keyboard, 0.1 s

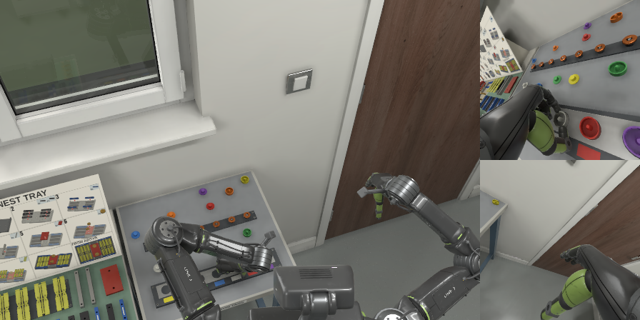R 416 1368 932, 0 100 0, -8 0 100, 96, tips 15 -12 123, 21 106 124, 4 106 125, -13 107 122, -28 104 102. L -24 1597 813, -2 100 1, 86 3 -51, 16, tips 17 -22 107, 18 -62 108, 7 -44 67, -10 -41 60, -21 -41 54. Base. Camera 2406, 0 78 62, 100 0 0

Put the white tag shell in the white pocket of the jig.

L> x1 thumb 0 2 0 index 0 -3 1
